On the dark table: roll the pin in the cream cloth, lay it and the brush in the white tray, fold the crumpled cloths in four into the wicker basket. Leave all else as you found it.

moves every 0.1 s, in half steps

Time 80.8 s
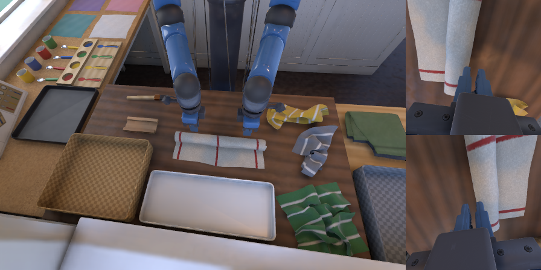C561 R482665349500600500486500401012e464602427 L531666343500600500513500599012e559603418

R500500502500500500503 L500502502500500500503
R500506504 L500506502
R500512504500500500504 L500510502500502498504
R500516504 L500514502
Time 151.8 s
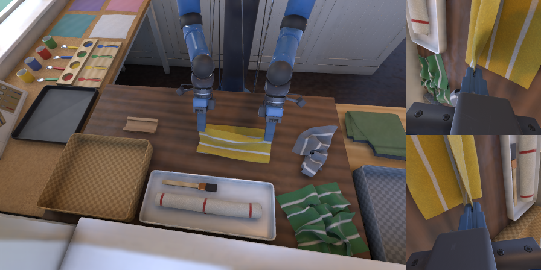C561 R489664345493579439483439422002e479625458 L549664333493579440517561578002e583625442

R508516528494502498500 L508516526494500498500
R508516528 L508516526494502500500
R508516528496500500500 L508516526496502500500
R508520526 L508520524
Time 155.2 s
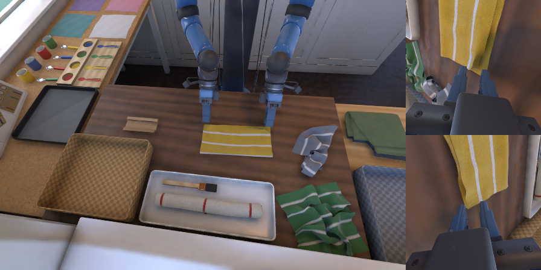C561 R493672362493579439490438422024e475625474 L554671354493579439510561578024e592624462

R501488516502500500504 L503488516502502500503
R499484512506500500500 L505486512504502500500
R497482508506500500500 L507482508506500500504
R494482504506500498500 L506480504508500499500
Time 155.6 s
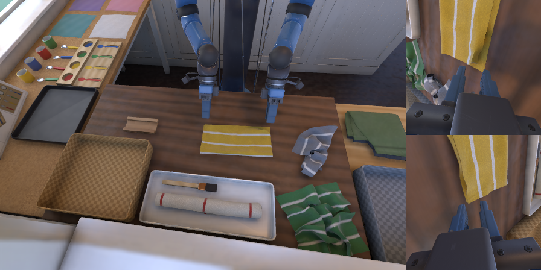C561 R492668364493581441490441420027e475624476 L555668357493581442511559580028e592624464

R494482506508500497506 L506482504508500499500
R494480506508500499500 L506482504508500499500
R494482506506500500500 L506482506506500498500
R496486504506500500500 L504484504504500498500
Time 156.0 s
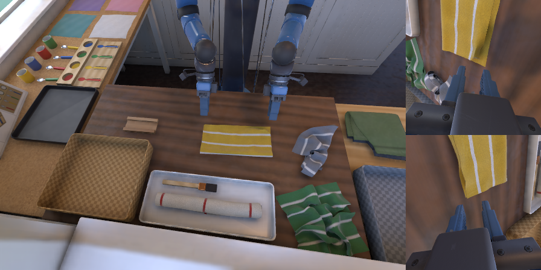C561 R491664366494584446489446417030e475625475 L557664358494584446511554583028e591624463

R496488504 L504490504504500500503
R498492502502500500500 L502494502
R500498500
hold
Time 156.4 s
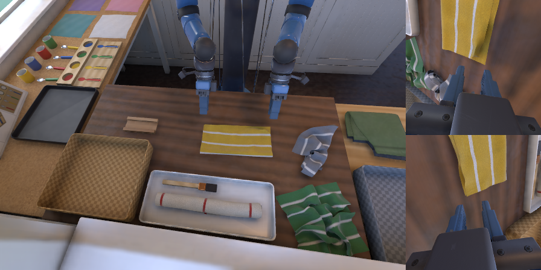C561 R491663366494585447489447416030e475625474 L557663358493585447511553584031e591624462

hold
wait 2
R500500496502506498500 L514490493504498500500
R499500490506514494500 L529480486506498500500
R497500484509520489500 L545470477508500499500
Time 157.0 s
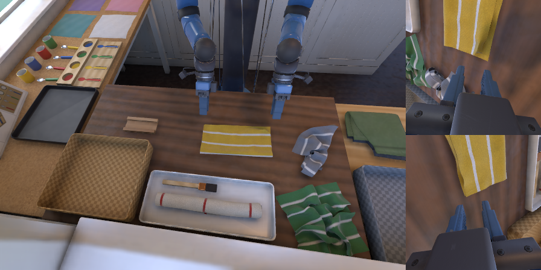C561 R491663365494586449484449416030e476625472 L560661356494586449511551585031e589625461

R497500480511526487500 L556464472512500499500
R497500478511528487500 L560458468514498499500
R499500480511528487500 L560460470514498497500
R499498480511528487500 L564466468512498497500
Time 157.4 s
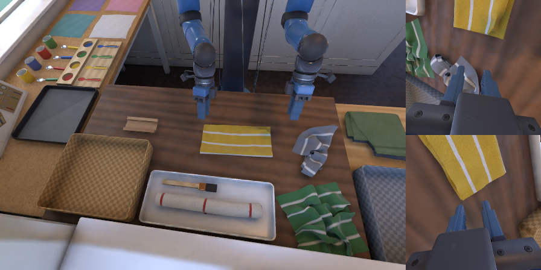C561 R490663361493590458462458417030e478625462 L573652350495590457511543590031e585625450

R499498480511528487500 L568474465512498497500
R499498480511528487500 L568480465514500497500
R499498480511528485500 L568480465514500499500
R499500480511528485500 L568480465514500499500
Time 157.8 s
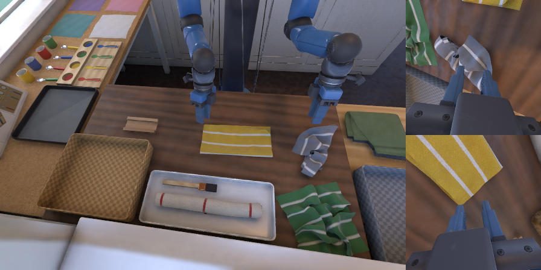C561 R490663356494594467441470425030e480625452 L588647342496594466511534594031e586624435

R499500480511528487500 L568480463514500497500
R499500482511530489500 L568480463514500497500
R499504486511530489500 L566480468512500497500
R501506488509530489500 L554484474510500497500
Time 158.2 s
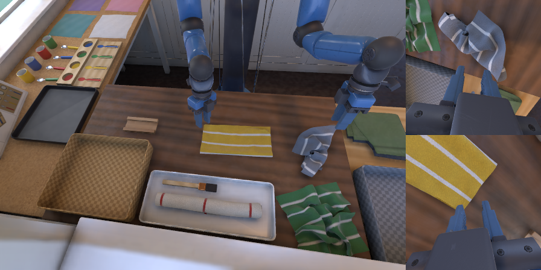C561 R490663352497597477423483438030e481623443 L603643334497597476511524596031e591620419

R501506490509530491500 L539488481508498497500
R501508490510530493500 L519492491
R501508490509532491500 L506496498500500500500
R501508490509532491500
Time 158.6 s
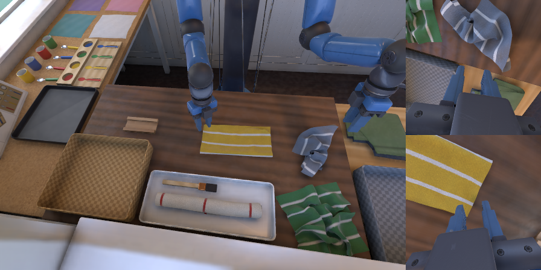C561 R490665350498599484410492458030e481622437 L608641332498598480511520597031e593618414

R501506490507530491500
R503506490507530491500
R503506490509530491500
R501508490509530491500
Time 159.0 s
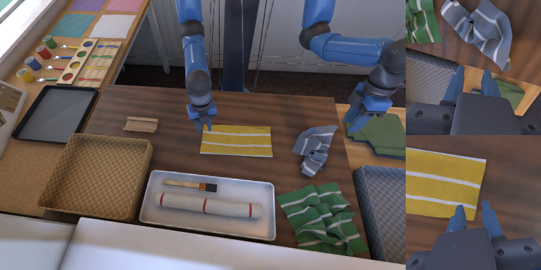C561 R491667347502600491402500480030e481620431 L608641332498598479511521597031e593618414

R501508490510532493500
R503508490510532493500
R503506490509530491500
R501504492508524493500
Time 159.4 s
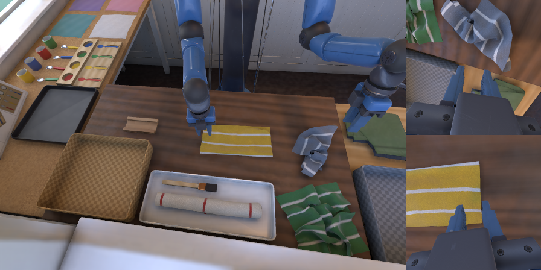C561 R491669345506600498400506504030e481618426 L608641332498598479511521597031e593618414

R502502494504516496500
R502502498502508498500
hold
hold
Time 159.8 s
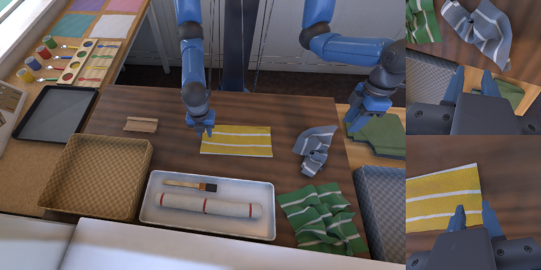C561 R491669344508600499401508512030e481617424 L608641332498598479511521597031e593618414

R498504500
R496512500
R496518500500500498500
R496522500
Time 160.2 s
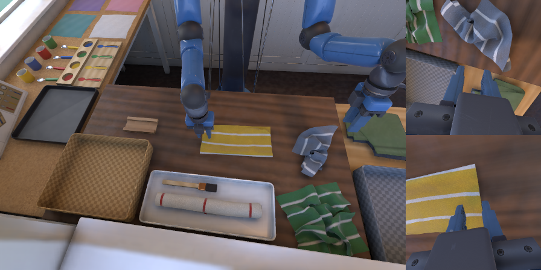C561 R491672344509600499401509512030e481617424 L608641332498598479511521597031e593618414

R498524500
R500524502
R500520502
R500514500
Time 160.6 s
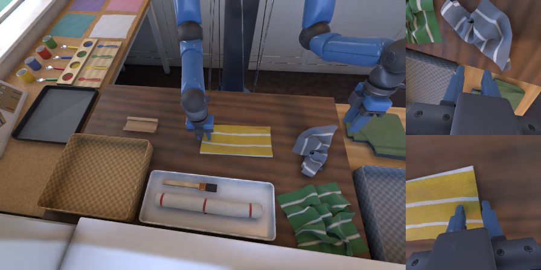C561 R491677344509600499401509512030e481617425 L608641332498598479511521597031e593618414

R500506500
R500502500
hold
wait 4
R500502500
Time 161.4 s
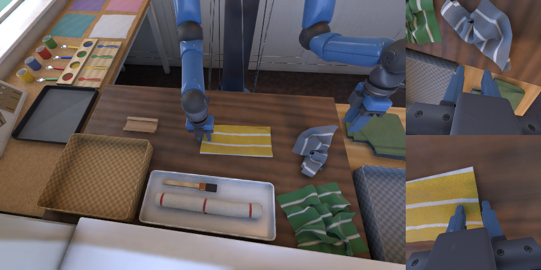C561 R491678344509600499401509512030e481617425 L608641332498598479511521597031e593618414

R500504500
R500504500
R500504500
hold
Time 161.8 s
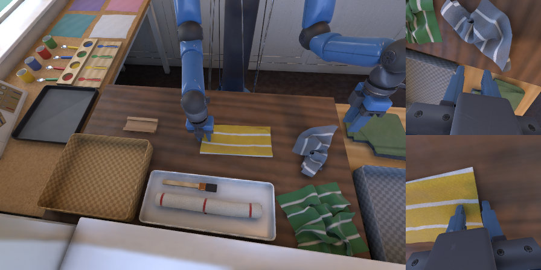C561 R491679344509600499401509512030e481617425 L608641332498598479511521597031e593618414

hold
hold
R500504500
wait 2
R500504500500500500497
hold
R502504500500500498493
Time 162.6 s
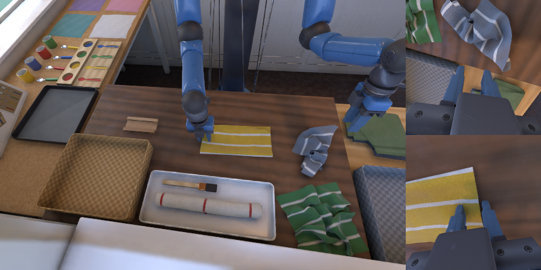C561 R491679344509600499401509512030e481617424 L608641332498598479511521597031e593618414

R504504500
R506502500500498498496
hold
R506504500500500500496
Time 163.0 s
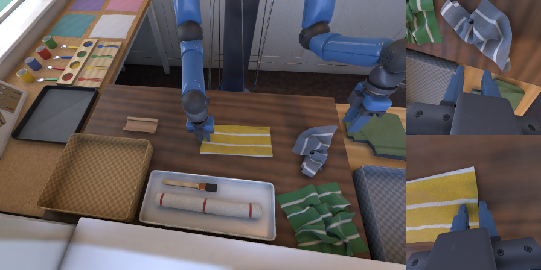C561 R491679344509600499401509511018e481617424 L608641332498598479511521597031e593618414

R508504499
R506502500500500500495
R504502500
R502504502500500500493
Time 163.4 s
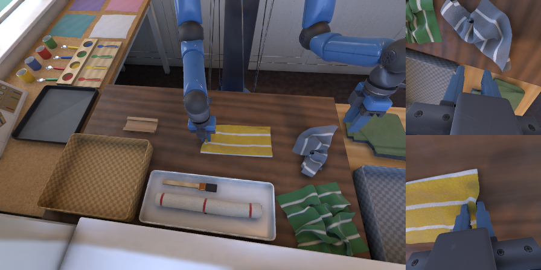C561 R492679344509600499401509511009e481617424 L608641332498598479511521597031e593618414

R504504502500500500493
R504504502500500500495
R508504501
hold
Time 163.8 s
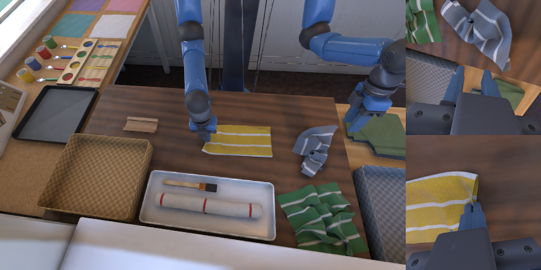C561 R494679344509600498401509511002e481617424 L608641332498598479511521597031e593618414

R504504500
hold
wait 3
R502498502
R506488502502498502500
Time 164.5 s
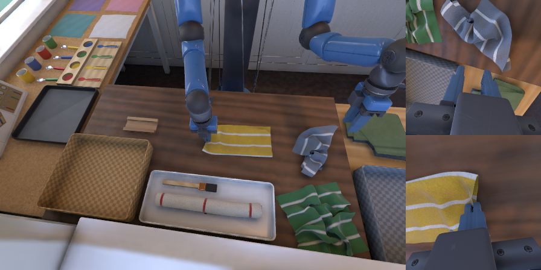C561 R494678344509600498401509511002e482617424 L608641332498598479511521597031e593618414

R508476499502496504500
R510464497500496506500
R512462497500494506500
R514462497498492506500
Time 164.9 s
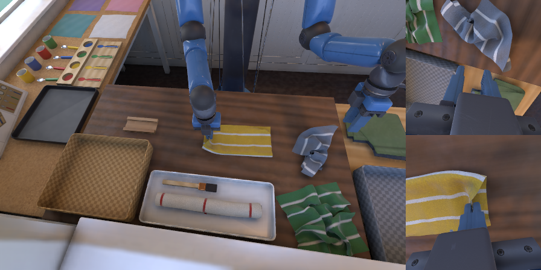C561 R496672343505600499400505508002e483616423 L608641332498598479511521597031e593618414

R514464497496492504500
R512466497496492504500
R512466497496492504500
R514464497496492504500
